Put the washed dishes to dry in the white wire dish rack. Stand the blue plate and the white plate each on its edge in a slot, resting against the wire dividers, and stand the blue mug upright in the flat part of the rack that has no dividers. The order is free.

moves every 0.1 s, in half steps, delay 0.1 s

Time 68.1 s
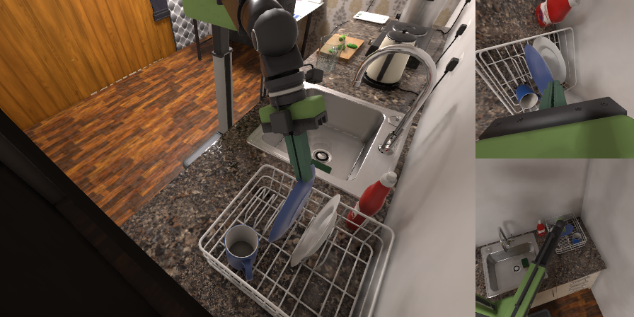C550 R535600318527583451571448452002e511545375

R500562500e501554498
R500556500e500554503
R499544502e498552509
R499526502e498534506
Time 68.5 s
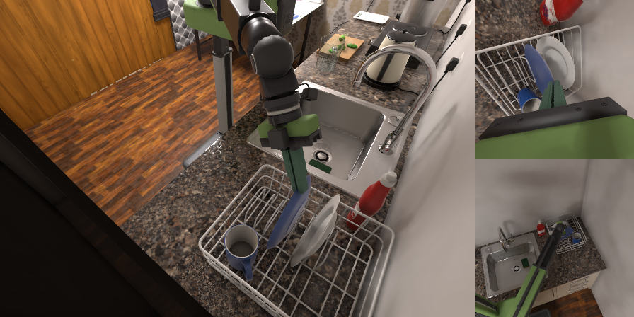C550 R535609318527583450571448452002e511555376

hold
hold
hold
R508502494502500501513
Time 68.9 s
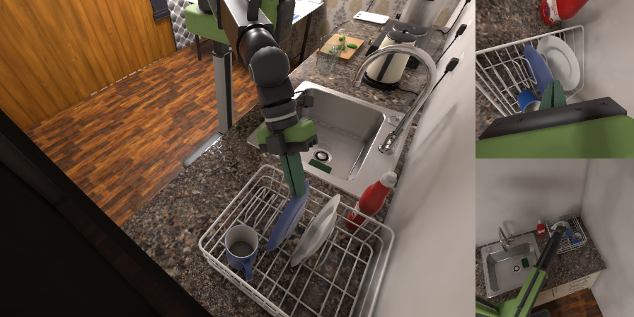C550 R535611318528581449570447453002e511557377

R515502489502500501540
R521502484502500501540
R523500482500500500527
R517500489
